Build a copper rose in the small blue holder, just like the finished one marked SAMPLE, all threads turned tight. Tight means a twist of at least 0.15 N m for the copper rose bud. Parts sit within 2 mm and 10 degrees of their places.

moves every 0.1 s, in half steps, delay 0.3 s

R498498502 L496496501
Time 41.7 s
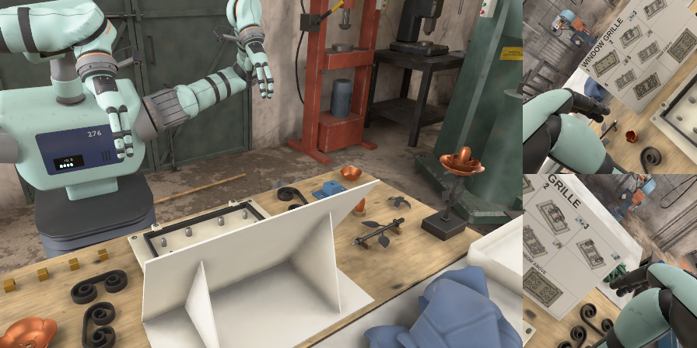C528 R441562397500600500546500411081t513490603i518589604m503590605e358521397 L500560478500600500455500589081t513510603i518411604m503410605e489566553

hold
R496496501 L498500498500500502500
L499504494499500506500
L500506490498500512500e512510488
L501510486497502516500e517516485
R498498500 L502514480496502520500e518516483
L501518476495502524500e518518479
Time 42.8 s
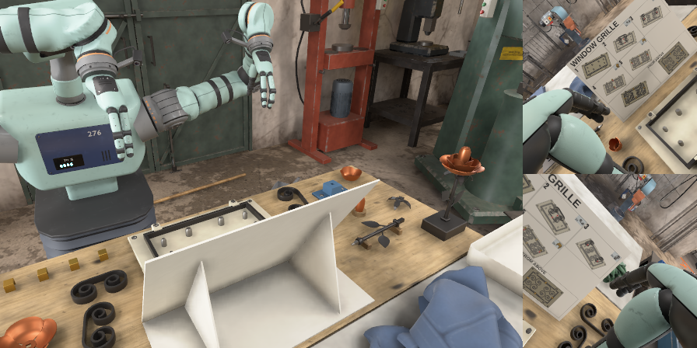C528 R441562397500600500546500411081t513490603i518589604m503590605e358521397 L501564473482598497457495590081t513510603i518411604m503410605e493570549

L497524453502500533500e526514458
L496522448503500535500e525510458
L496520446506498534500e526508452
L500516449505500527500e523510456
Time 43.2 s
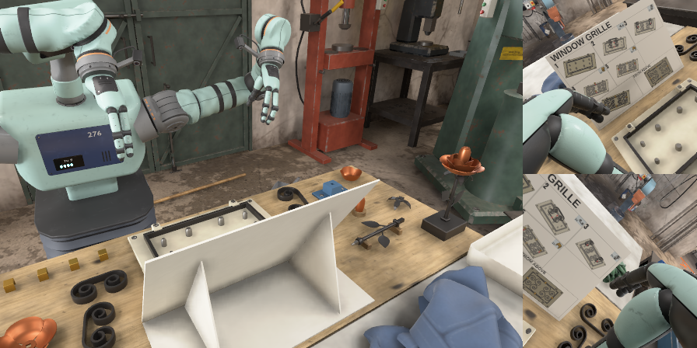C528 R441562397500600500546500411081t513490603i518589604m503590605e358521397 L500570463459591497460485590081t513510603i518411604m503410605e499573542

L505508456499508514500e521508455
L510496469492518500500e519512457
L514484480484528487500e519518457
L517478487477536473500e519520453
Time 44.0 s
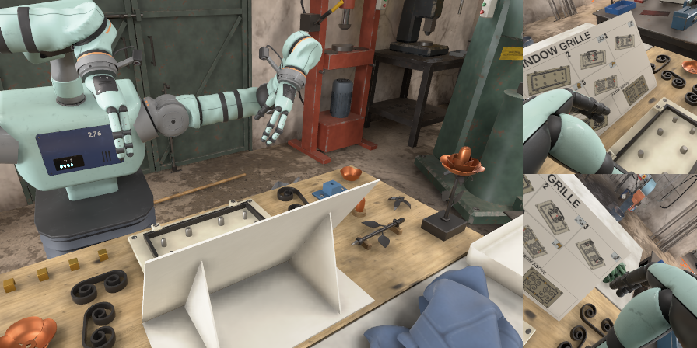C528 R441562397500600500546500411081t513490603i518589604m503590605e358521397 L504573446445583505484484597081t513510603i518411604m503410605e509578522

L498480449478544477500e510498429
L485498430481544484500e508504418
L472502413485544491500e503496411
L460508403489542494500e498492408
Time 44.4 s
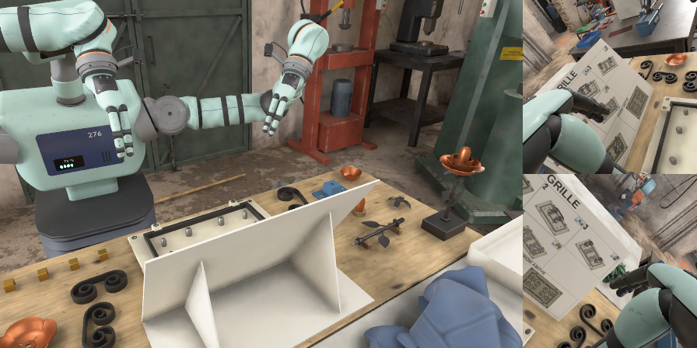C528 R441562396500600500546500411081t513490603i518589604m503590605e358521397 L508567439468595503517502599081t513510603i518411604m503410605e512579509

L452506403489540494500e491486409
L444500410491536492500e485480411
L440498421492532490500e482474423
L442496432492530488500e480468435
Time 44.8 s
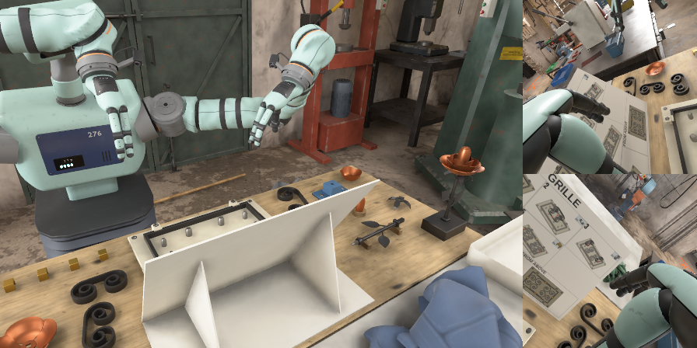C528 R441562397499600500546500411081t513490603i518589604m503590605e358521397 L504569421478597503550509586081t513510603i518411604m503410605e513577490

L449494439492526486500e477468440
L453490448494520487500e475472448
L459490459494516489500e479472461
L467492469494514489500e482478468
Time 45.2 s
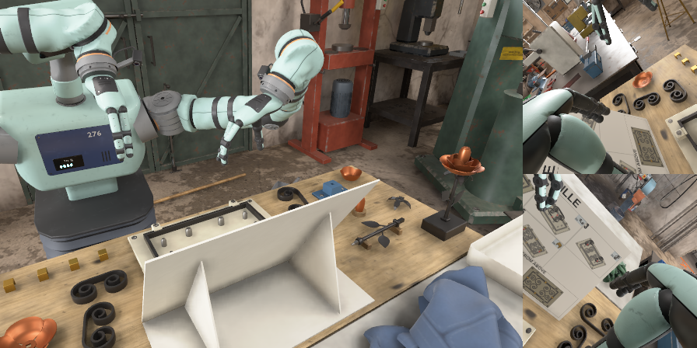C528 R441562397499600500546500411081t513490603i518589604m503590605e358521397 L492569402486599503572508569081t513510603i518411604m503410605e509571473

L474492479496512491500e484480477
L480492486497508493500
L487494491
hold
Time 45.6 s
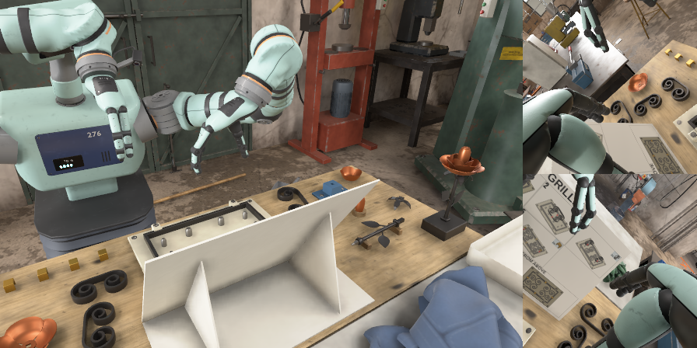C528 R441562397499600500546500411081t513490603i518589604m503590605e358521397 L484568392496600501582502557081t513510603i518411604m503410605e504564464

hold
hold
L498496502500500498500
Rt500502501i500498501m500498500
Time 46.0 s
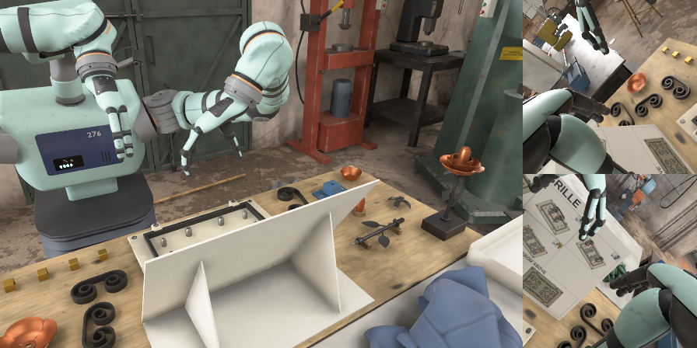C528 R441562397500600500546500411081t513490603i518589604m503590605e358521397 L482568389499600500584500554081t513510603i518411604m503410605e503562461

R496494501t500507501i500493501m500492500
R498490502t500511501i500489501m500488500
R498490502t500512500i500488500m500488500
Rt500512500i500489500m500488500
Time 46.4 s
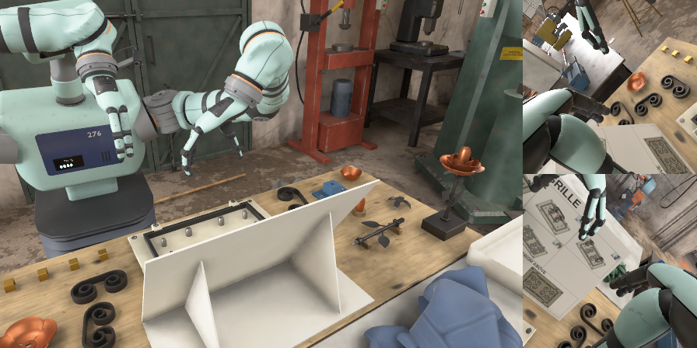C528 R441562397500600500546500411081t513490603i518589604m503589605e358521397 L482568389500600500584500554081t513510603i518411604m503410605e503562461

Rt500512500i500489500m500488500
Rt500513500i500488500m500488500
Rt500513500i500489500m500488500
Rt500511500i500488500m500488500
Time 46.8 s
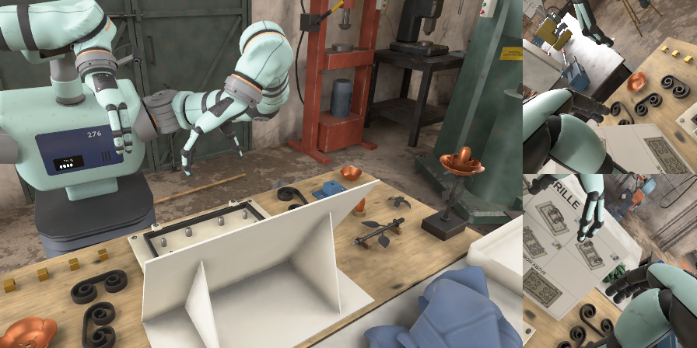C528 R441561397500600500546500411060t513503604i518575605m503576605e358521397 L482568389500600500584500554081t513510603i518411604m503410605e503562461

R496496501t500510500i500488500m500488500 L495496503
R493494503t500509500i500494500m500495500
Rt500503500i500494500m500494500
Rt500504500
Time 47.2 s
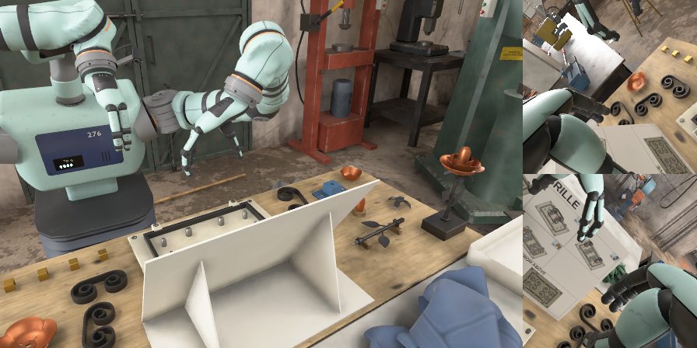C528 R441561397500600500546500411031t513517605i518561606m503561605e358521397 L482568389500600500584500554081t513510603i518411604m503410605e503562461

Rt500502499i500497499m500498499
Rt501509498i500493498m500497499
Rt500502500i500500499m500499500 B500502501
Ri500501501m500500501 B497511506
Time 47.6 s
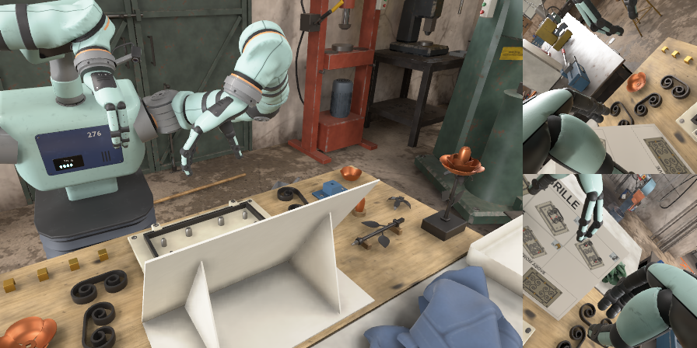C528 R441560397500600500546500411016t513524605i518553606m503553606e357521397 L482568390500600500584500554081t513510603i518411604m503410605e503562462

Ri500503501 B494524514
B491537520
Rt500499500 B488547526
B487553530
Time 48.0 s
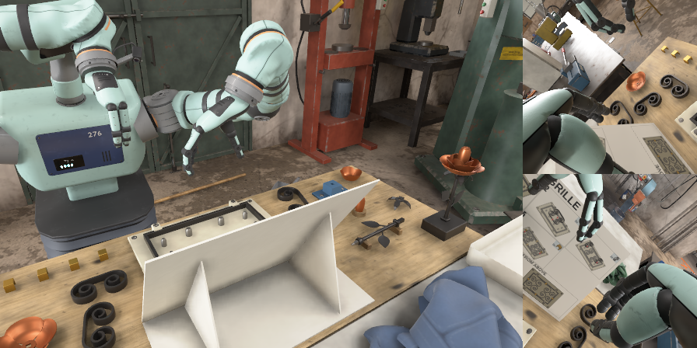C528 R442561398500600500546500411010t513528604i518550605m503551605e360521399 L483568391501600501583499555081t513510603i518411604m503410605e505562464

B486555530
B487553529
B489546526
B491536520
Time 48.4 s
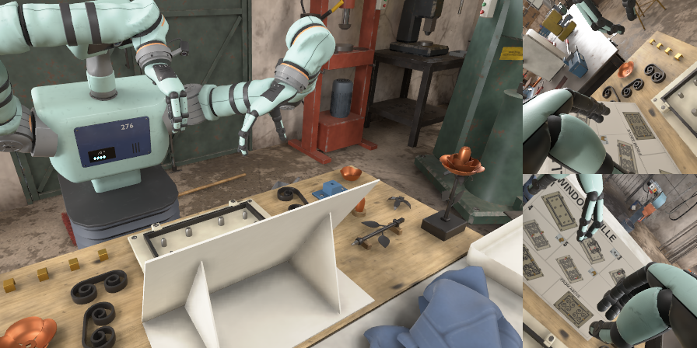C528 R466560418499600500553500415012t513527604i518552605m503552606e382520412 L507568415500600500579500561081t513510603i518411604m503410605e522562488

B494523513
B498511506
R489498492 B501507504
B504514509
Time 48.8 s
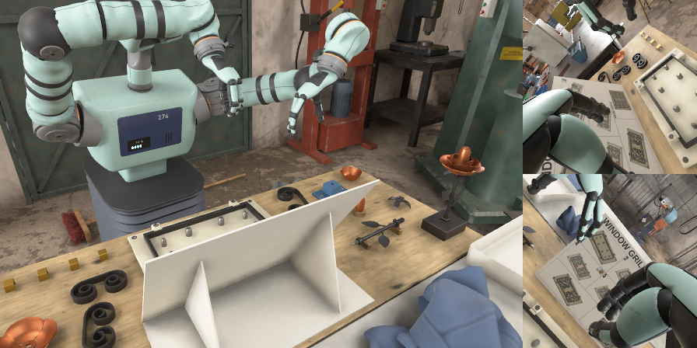C528 R488560440499600499559500420013t513527604i518552605m503552606e404521426 L529568440500600500574500567081t513510603i518411604m503410605e537561513

B507525515
B509536521
B511545526
B513551530
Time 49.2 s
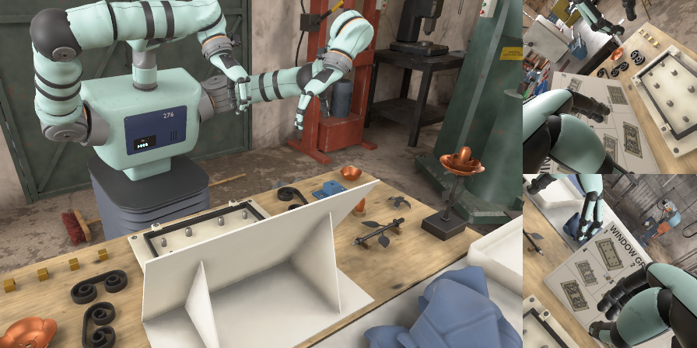C528 R491560443500600500561500421013t513527604i518552605m503552606e411521429 L533567443501600501572499569081t513510603i518411604m503410605e542562519

B514557533
B514560535
B515562537
B515562537
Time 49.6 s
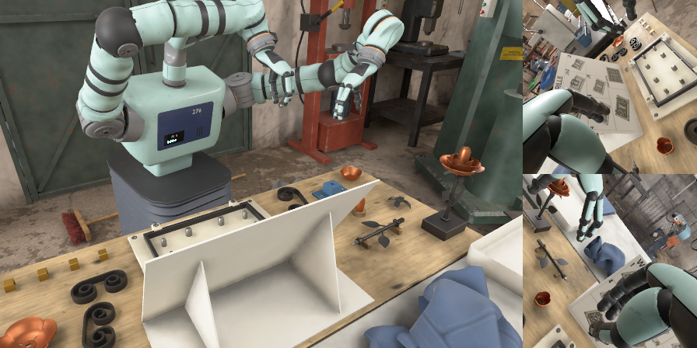C528 R518561460500600500567500426013t513527604i518552605m503552606e437521439 L560568464500600500567500575081t513510603i518411604m503410605e561562539

B514560536
B513556533
B512551529
B510543525
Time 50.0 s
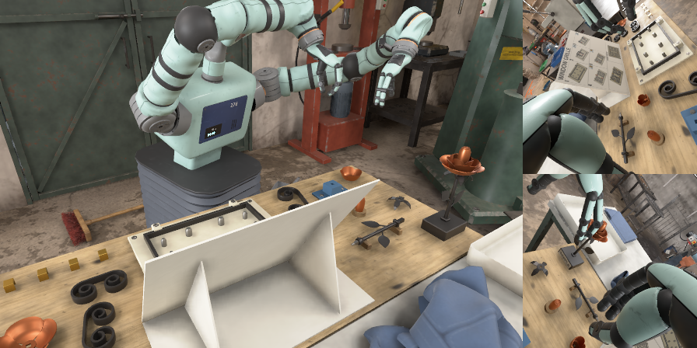C528 R550561485500600500575500434013t513527604i518552605m503552606e472521455 L591568493500600500558500582081t513510603i518411604m503410605e584562568

B508533520
B506523514
B504513508
hold
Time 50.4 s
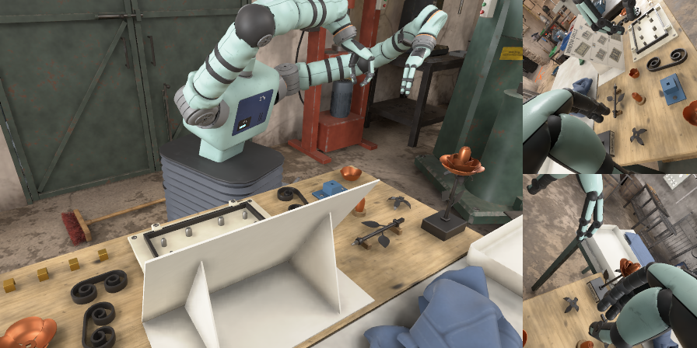C528 R575561509499600499581500441013t513527604i518552605m503552606e499520470 L615568521500600500550500587081t513510603i518411604m503410605e600561594

hold
hold
hold
hold
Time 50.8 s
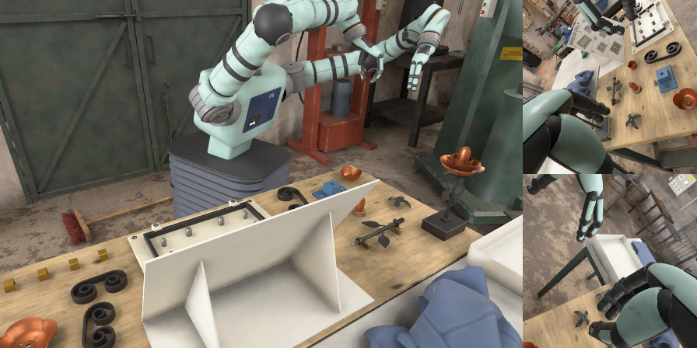C528 R582561516500600500583500444013t513527604i518552605m503552606e507521475 L621568529500600500548500588081t513510603i518411604m503410605e605561602

hold
hold
hold
hold
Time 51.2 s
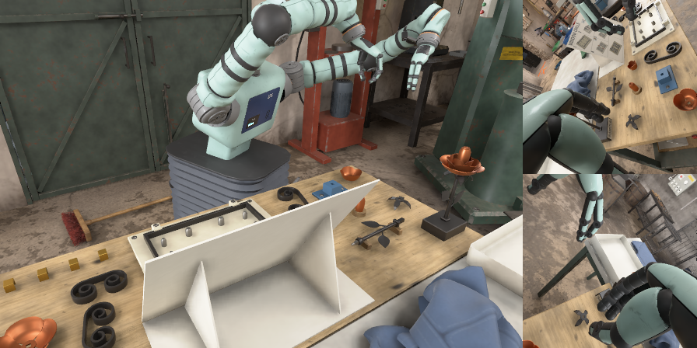C528 R581561516500600500583500444013t513527604i518552605m503552606e508521476 L621568529500600500548500588081t513510603i518411604m503410605e605562602

hold
hold
R497500504504500499500
R498502508513502498500e503506493
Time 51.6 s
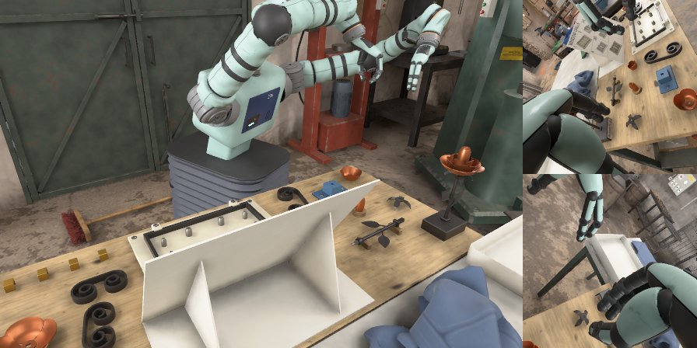C528 R581561515500600500583500444013t513527604i518552605m503552606e507521476 L621568529500600500548500588081t513510603i518411604m503410605e605562602

R501504515525506497500e500506490
R502506523535508497500e501510484
R502506531545512497500e500514480
R503502539558518497500e499514475
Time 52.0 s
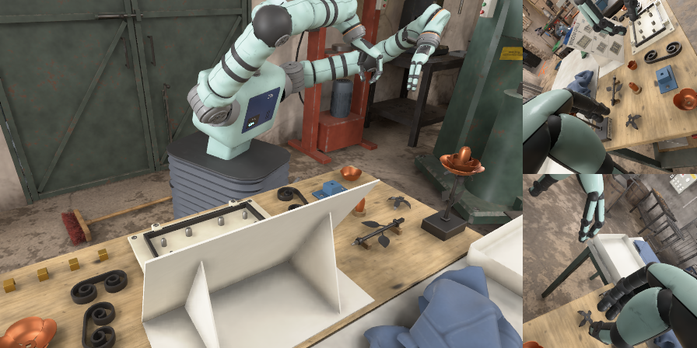C528 R581561517500600504582502443013t513527604i518552605m503552606e508521475 L621568529500600500548500588081t513510603i518411604m503410605e605562602

R503496545570522497500e498518469
R503484549584528500500e494518466
R505472550597536507500e493522462
R508454544607544515500e494526460
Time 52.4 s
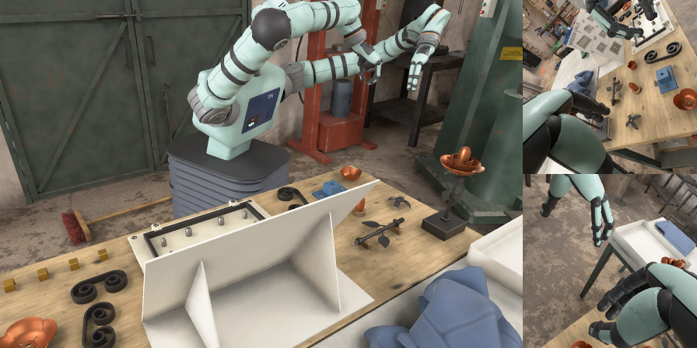C528 R583563525504593538577521439013t513527604i518552605m503552606e507523471 L621568529500600500548500588081t513510603i518411604m503410605e605562602

R512434533616550523500e492528460
R520420512626556531500e488530457
R528410483635558539500e486532455
R536406450644560546500e483534454
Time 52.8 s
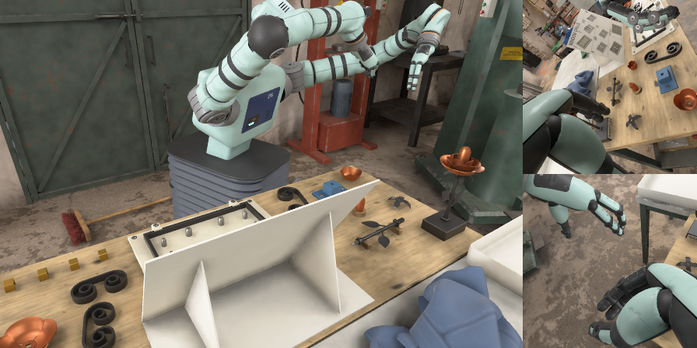C528 R585556537518547586558566452013t513527604i518552605m503552606e505526464 L621568529500600500548500588081t513510603i518411604m503410605e605561602

R541414416650562554500
R543432382656560557500
R542458355660558556500
R534490335661556554500
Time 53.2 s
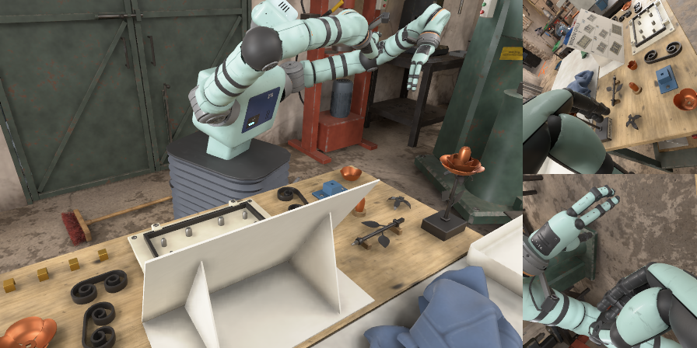C528 R593534535558468575523595522013t513527604i518552605m503552606e501531456 L621568529500600500548500588081t513510603i518411604m503410605e605561602

R520520325658558549500e478536465
R504550323653560542500e473528470
R486574332646562533500e475532471
R469592347637566527500e475532473
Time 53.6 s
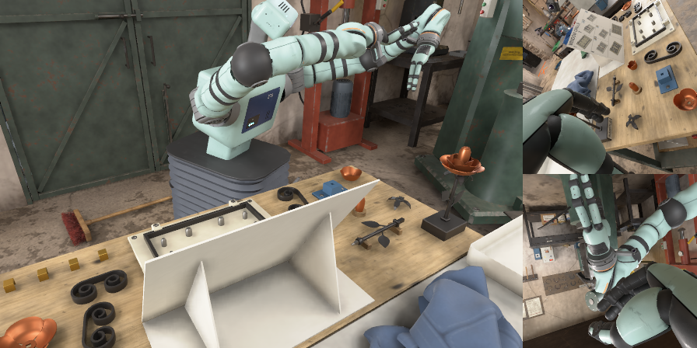C528 R605525501593464488521523595013t513527604i518552605m503552606e496539446 L621568529500600500548500588081t513510603i518411604m503410605e605562602

R453602366622568520500e476524479
R439606386607570517500
R429600407593570514500
R425592426579568511500
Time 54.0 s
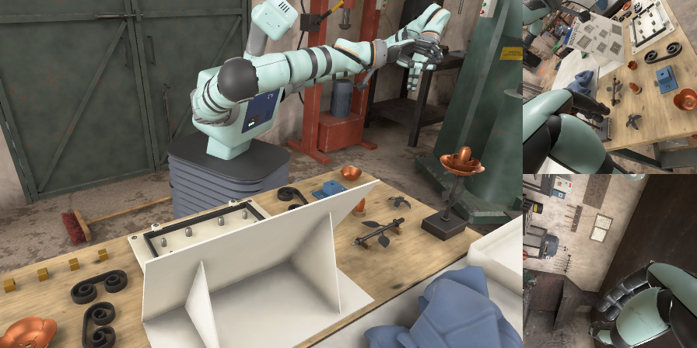C528 R603543462575536444565443550013t513527604i518552605m503552606e489545440 L621568529500600500548500588081t513510603i518411604m503410605e605562602

R424582442565564511500
R427568455551558512500e487514491
R435556467539550510500e493516493
R445542477529540508500e495512495
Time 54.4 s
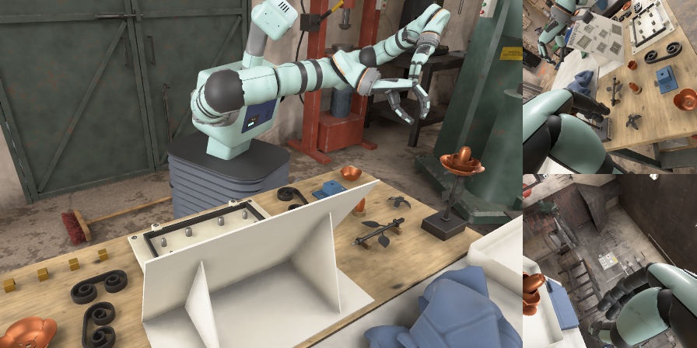C528 R588567441542581458575443467013t513527604i518552605m503552606e483549436 L621568529500600500548500588081t513510603i518411604m503410605e605562602

R456530483521532508500e498506498
R467520490515522507500e502506498
R480508496507512503500
R490502500
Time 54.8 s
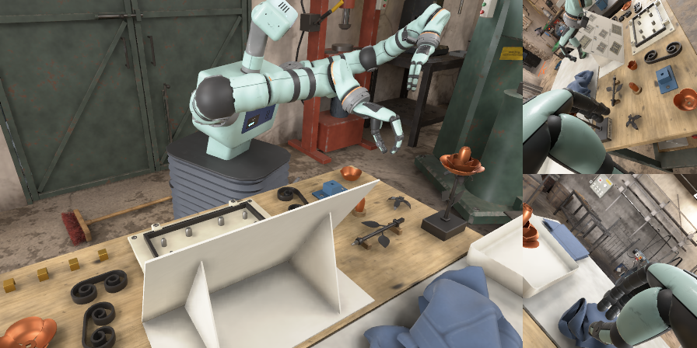C528 R573581433523594474558465426013t513527604i518552605m503552606e479552434 L621568528500600500548500588081t513510603i518411604m503410605e605562602

R496498501500502500500
hold
hold
hold
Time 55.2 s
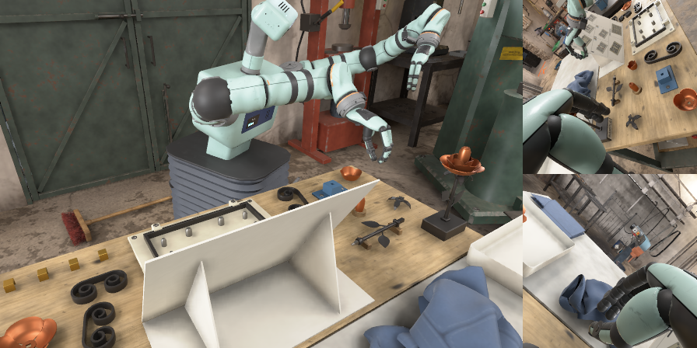C528 R568585431518596479550472418013t513527604i518552605m503552606e477553433 L621568529500600500548500588081t513510603i518411604m503410605e605562602

hold
hold
R499496504
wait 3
R498516502
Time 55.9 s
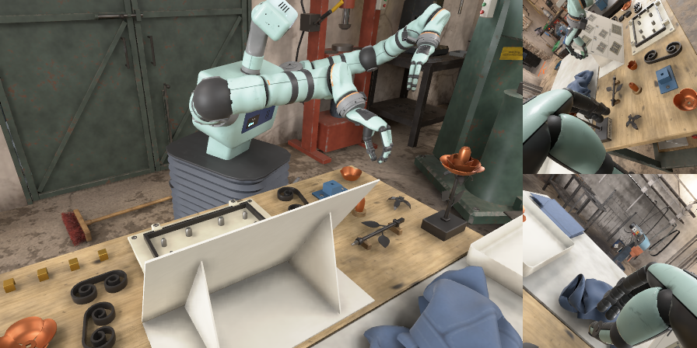C528 R568585432518596479550472418013t513527604i518552605m503552606e478552434 L621568528500600500548500588081t513510603i518411604m503410605e605562602

R498540502
R498568500
R498590502
R498600502
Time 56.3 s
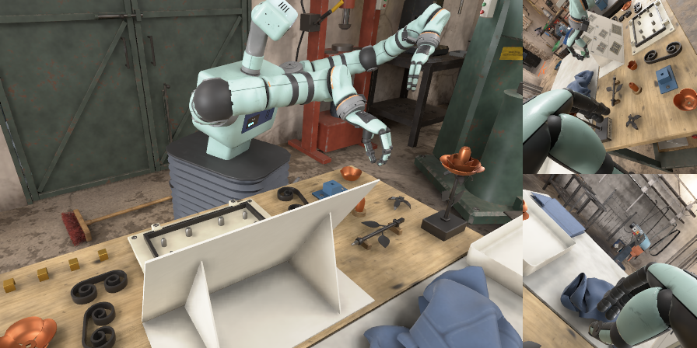C528 R569588432518596479550472418013t513527604i518552605m503552606e478553433 L621568529500600500548500588081t513510603i518411604m503410605e605562602

R498596502
R498574502500500502500
R498550502
R498524502
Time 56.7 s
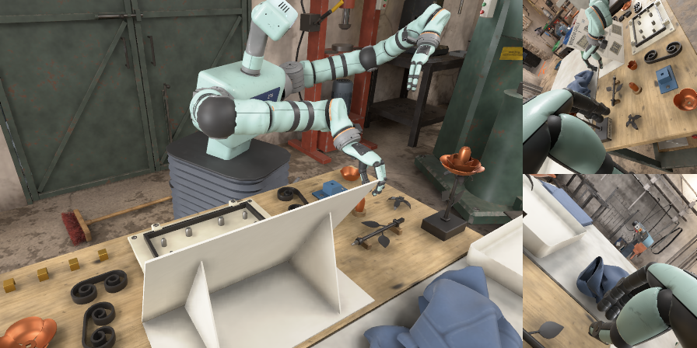C528 R569608432518596479550472418013t513527604i518552605m503552606e479561431 L621568528500600500548500588081t513510603i518411604m503410605e605562602

R498504502
hold
hold
R500504500
